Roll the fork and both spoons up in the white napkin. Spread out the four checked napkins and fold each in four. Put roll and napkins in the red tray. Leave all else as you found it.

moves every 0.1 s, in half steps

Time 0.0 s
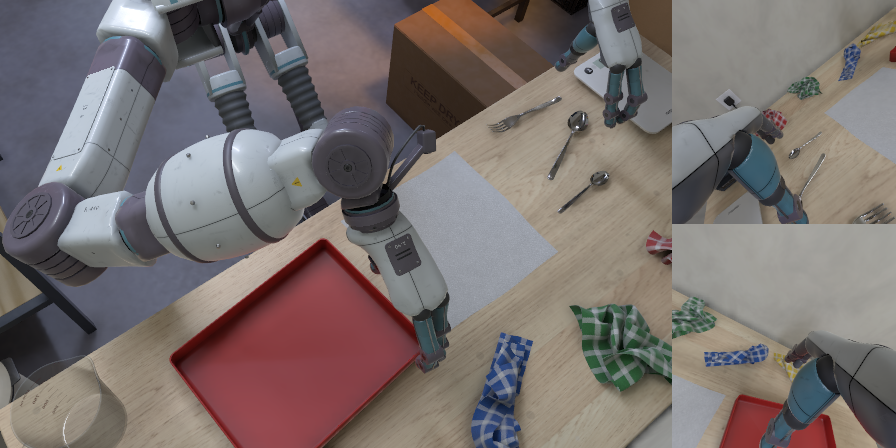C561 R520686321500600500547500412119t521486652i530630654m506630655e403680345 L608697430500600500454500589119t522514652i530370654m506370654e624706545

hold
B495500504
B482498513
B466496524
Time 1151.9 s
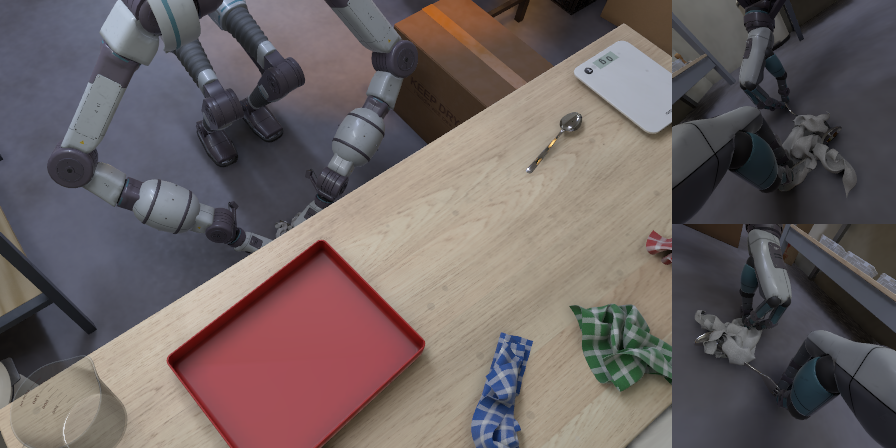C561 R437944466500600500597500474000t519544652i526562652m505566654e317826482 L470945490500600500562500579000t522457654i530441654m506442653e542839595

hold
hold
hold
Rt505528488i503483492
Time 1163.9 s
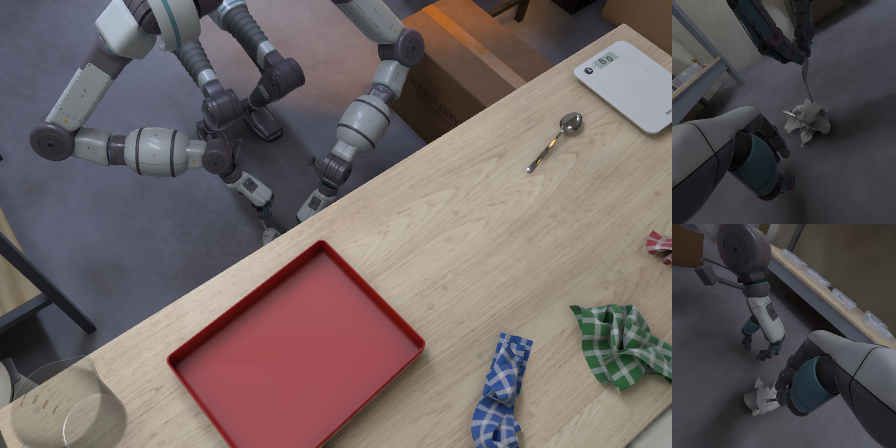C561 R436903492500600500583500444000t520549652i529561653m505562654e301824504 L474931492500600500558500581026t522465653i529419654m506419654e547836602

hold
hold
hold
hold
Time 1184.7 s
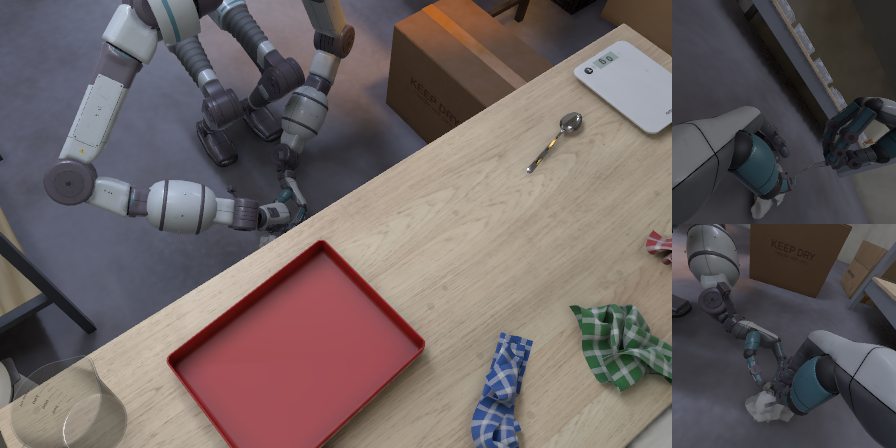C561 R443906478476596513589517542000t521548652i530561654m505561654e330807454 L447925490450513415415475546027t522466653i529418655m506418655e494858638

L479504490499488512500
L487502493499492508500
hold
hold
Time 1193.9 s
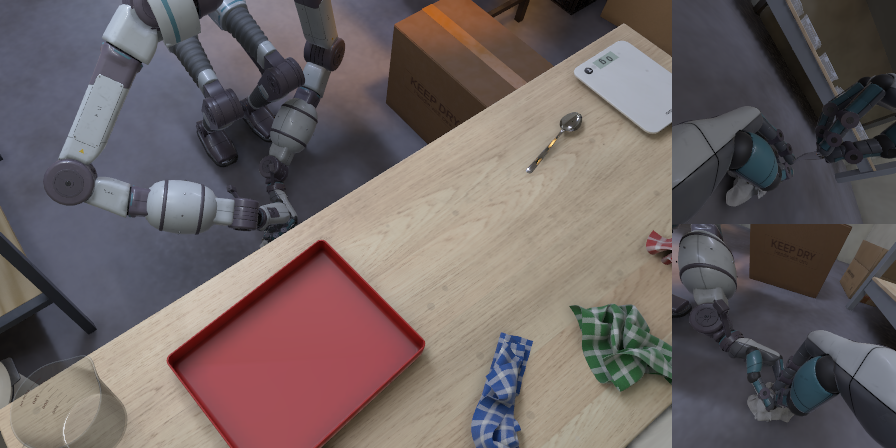C561 R443906478476596513589517542000t521547653i530562654m505561654e330807454 L441926479453510412414471543000t523452653i535435654m506434654e485862627

Rt500499500i500501500
Rt500497500i500503500m500504500 Lt503470486i494521489
Rt500492500i500512501m500509500
Rt500486500i500514500m500514500
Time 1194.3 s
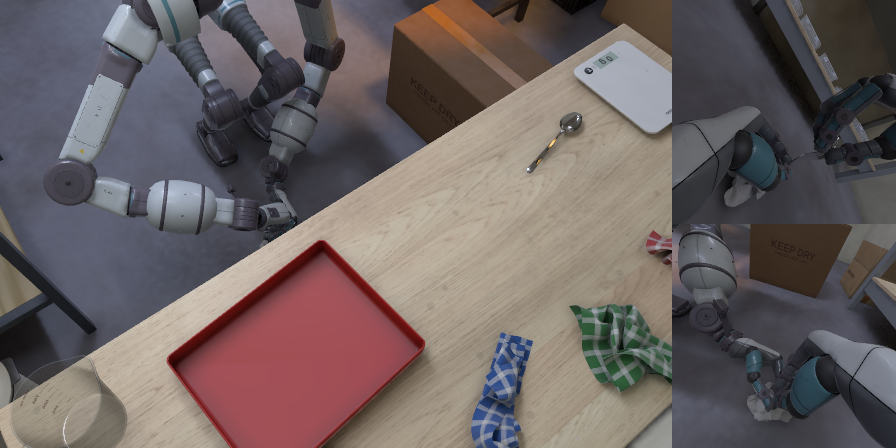C561 R443906478476596513589517542008t521541653i530570655m505568654e330807454 L441926479453510412414471543000t520451652i528435654m506433654e485862627

Rt500487500i500514500m500515500
Rt500490501i500510500m500512501 Lt507470487i501521490
Rt500496500
Rt500500501i500503500
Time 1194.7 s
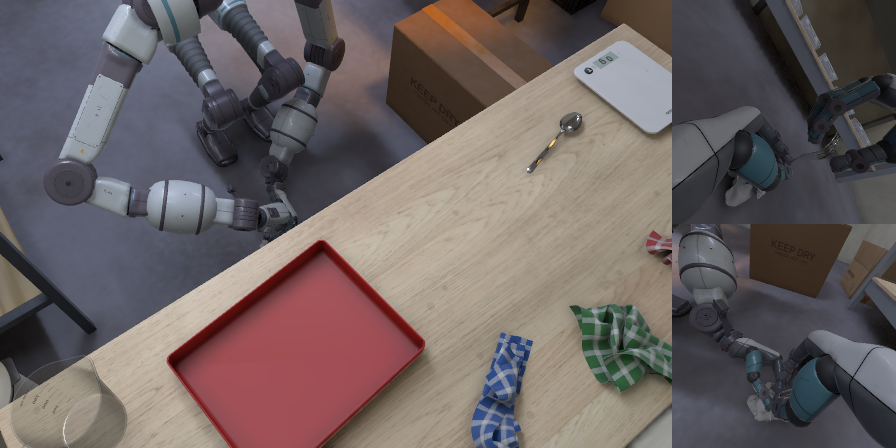C561 R443906478476596513589517542032t521530653i530582655m505582655e330807454 L441926479453510412414471543000t521452652i531435654m506433654e485862627

Rt500502500
Rt500503500
hold
hold
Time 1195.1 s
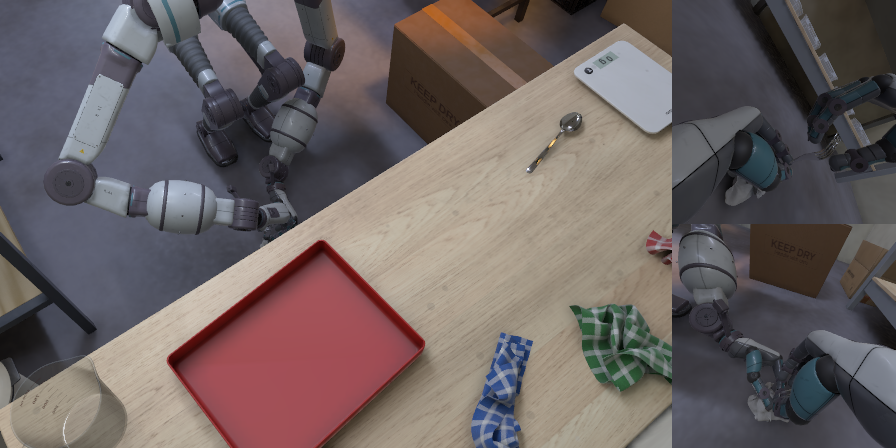C561 R443906478476596513589517542030t521532653i530583655m505583655e330807454 L441926479453510412414471543000t521452652i531435654m506433654e485862627

hold
hold
hold
hold
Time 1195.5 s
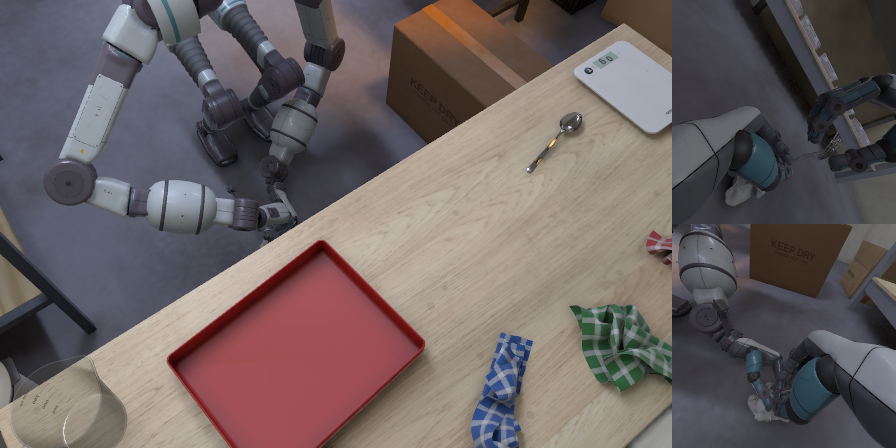C561 R443906478476596513589517542030t521533653i530583655m505583655e330807454 L441926479453510412414471543000t521452652i531435654m506433654e485862627

hold
hold
R504488498t500498500i500502500m501503500
R506474497t500494500i500506500m501506500
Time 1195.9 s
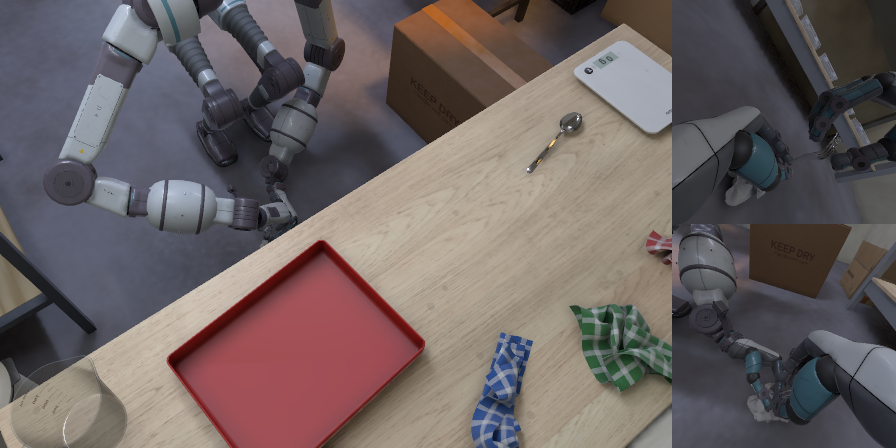C561 R443905478476596513589517542031t521532653i530583655m505583655e330807454 L441926479453510412414471543000t521452652i531435654m506433654e485862627

R511462495t500491500i500509500m500509500
R511458495t500490500i500510500m500510500
R509458493500502500500t500490500i500510500m500510500
R505462490500504496500e491478491
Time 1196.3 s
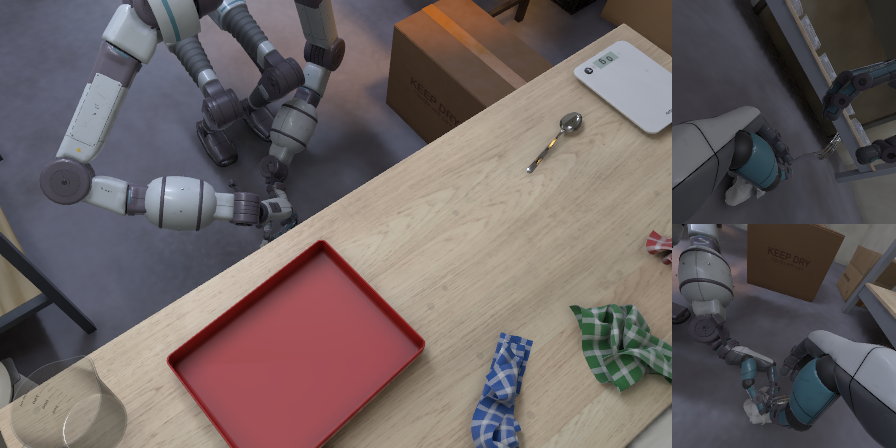C561 R445895477476596513590516541057t521520653i530597655m506597655e330804452 L441926479453510412414471543000t521452652i531435654m506433654e485862627

R503462488499508488500
R503462486498514482500
R499464488498520476500
R499466488497524472500
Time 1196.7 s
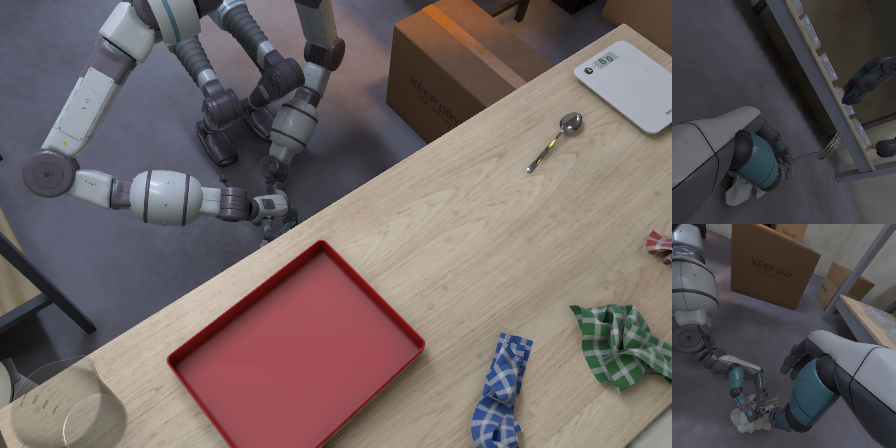C561 R446889474489598513594506533061t521518653i530598655m506599655e322798454 L441926479453510412414471543000t521452652i531435654m506433654e485862627

R497470488497524472500
R497474490497522472500
R497480490496520474500 Lt507470487m500509495
R497486494498516480500
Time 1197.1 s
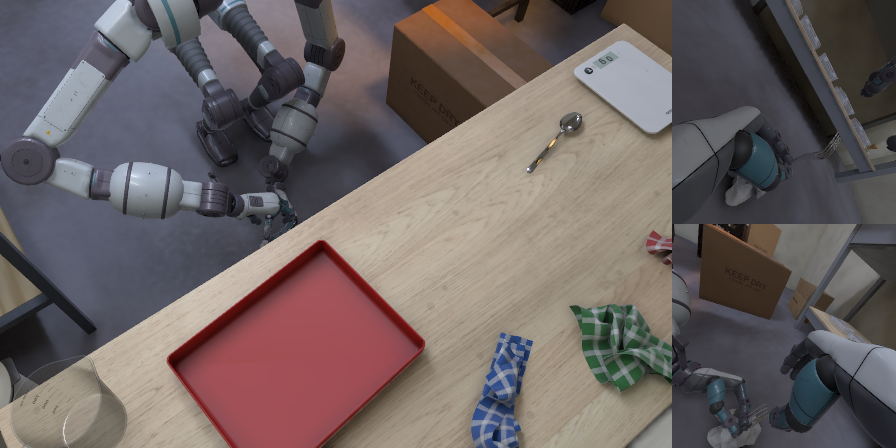C561 R447882471512599510598486516061t521517653i530598655m506599655e311792458 L441926479453510412414471543000t522452652i531435654m506433654e486862627

R498494498499508488500
hold
R500502500
hold
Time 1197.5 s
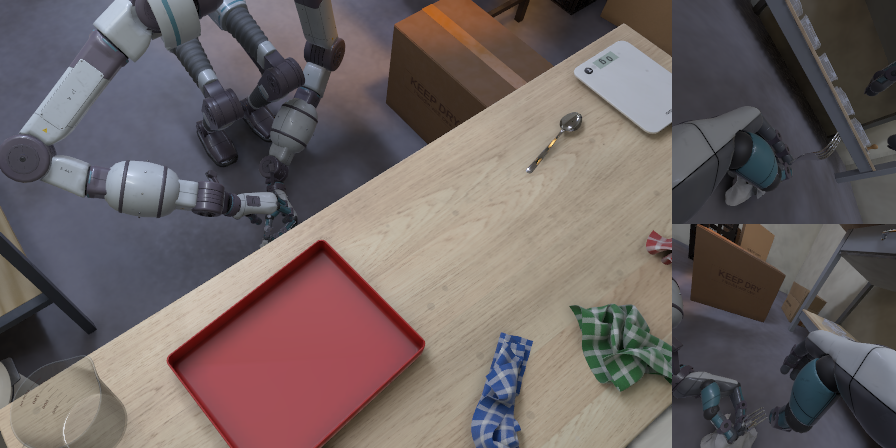C561 R447882471516598510598483513061t521517653i530598655m506599655e309790460 L441926479453510412414471543000t522452652i531435654m506433654e485862627

R500500500
Rt501501500i500501500
Rt523506501i500514500m500507501
Rt554536491i503539493m500528502
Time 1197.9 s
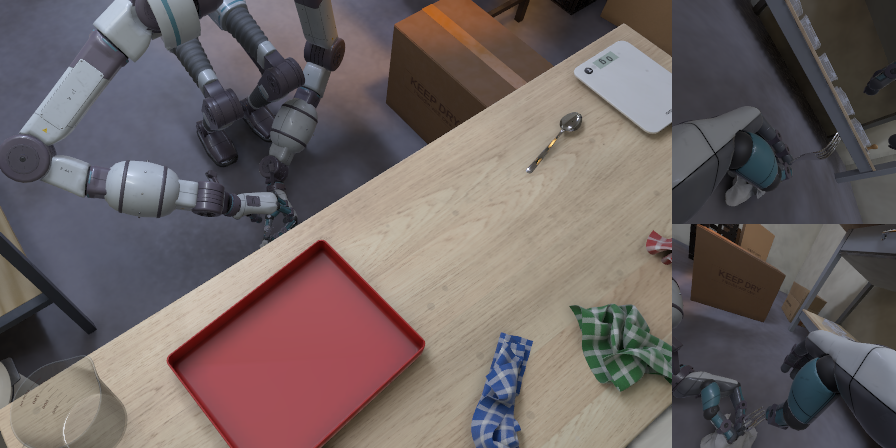C561 R447882471516598510598483514064t536521654i530608655m506603656e309790460 L441926479453510412414471543000t522452652i531435654m506433654e485862627

Rt564564471i505561478m500556495
Rt541582451i506555472m500574476
Rt500577447i504531480m500558470
Rt482549464i502513489
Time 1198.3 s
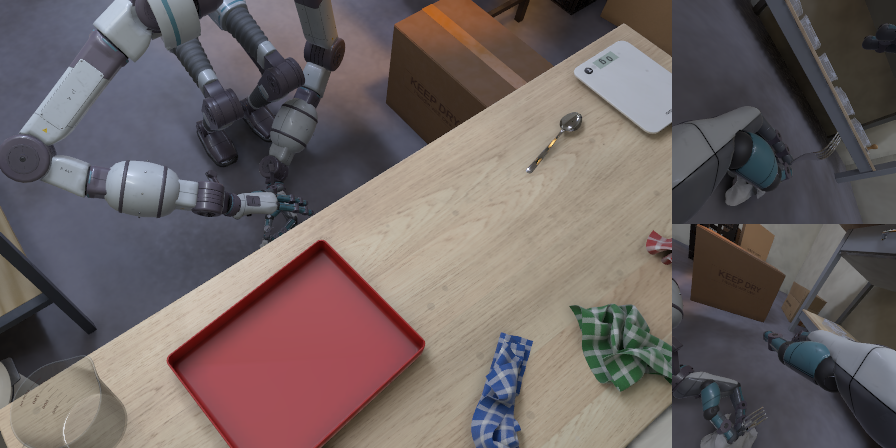C561 R447882471516598510598483513040t588616598i536669628m506683632e309790460 L441926479453510412414471543000t522452652i531435654m506433654e485862627

Rt483521486i501509490m501511489
Rt490506498
Rt495502500
R502502500
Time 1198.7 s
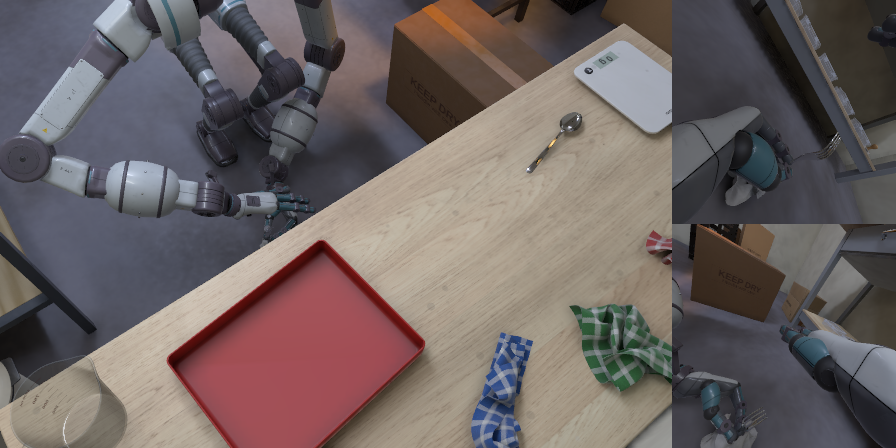C561 R447882471516598510598483514035t573628592i537677619m507690626e309790460 L441926479453510412414471543000t522452652i531435654m506433654e485862627

R508510501498504496500t499501500
R514520501497510492500
R522530502497514488500
R528538501495514485500
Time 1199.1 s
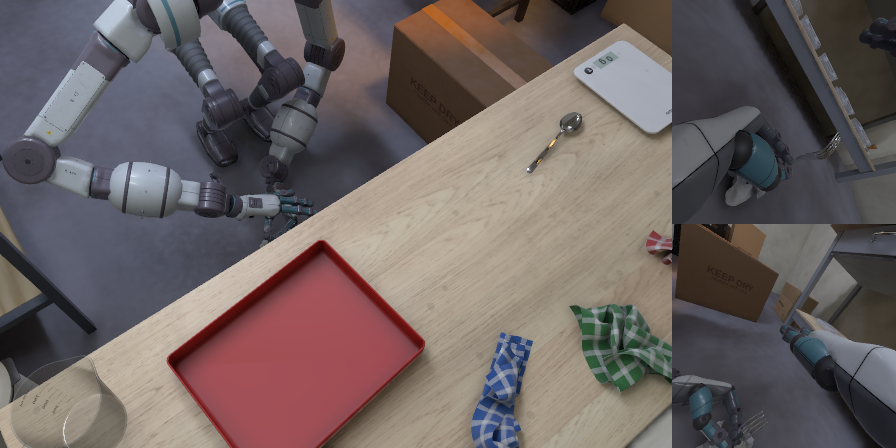C561 R451887471523597507597477507035t573628592i537677619m507690626e309795462 L441926479453510412414471543000t522452652i531435654m506433654e485862627

R530544501496516484500
R534546503496518480500
R536548503494520479500
R534550501494520481500
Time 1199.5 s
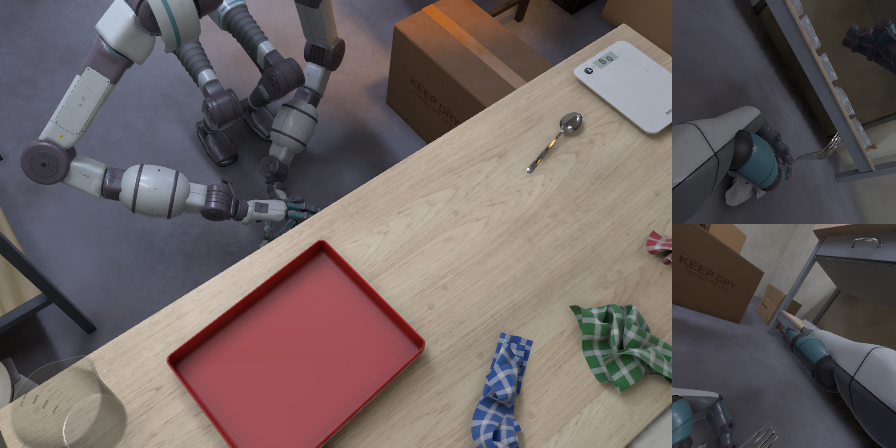C561 R459896472536593501593464496035t573628592i537677619m507690626e309811474 L441926479453510412414471543000t522452652i531435654m506433654e485862627

R530546501494520483500
R528542501494518483500
R522534502493514485500
R518524500495510489500
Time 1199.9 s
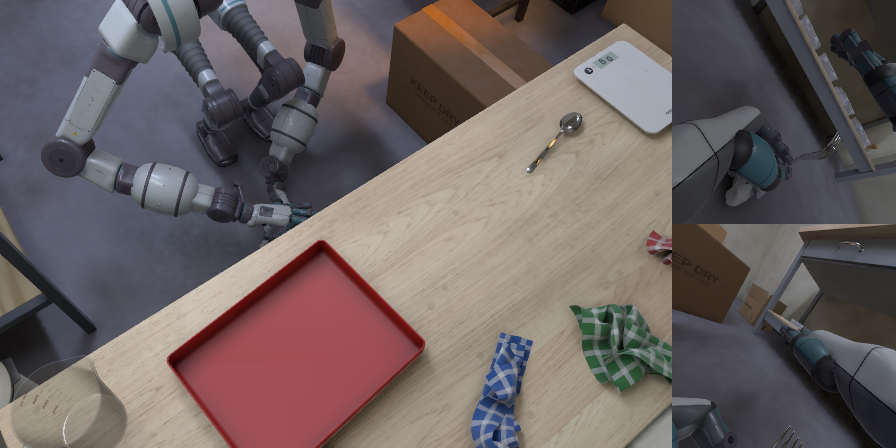C561 R464904472545589494588454487035t573628592i537677619m507690626e311827492 L441926479453510412414471543000t522452652i531435654m506433654e485862627

R510514499
hold
hold
hold
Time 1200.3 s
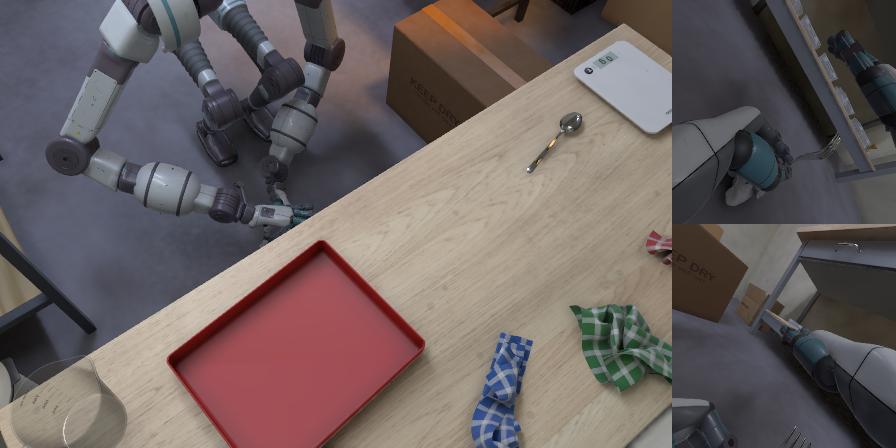C561 R465905472546588492587453486035t573628592i537677619m507690626e312830495 L441926479453510412414471543000t522452652i531435654m506433654e485862627

hold
Lt507471487i498522489
hold
hold
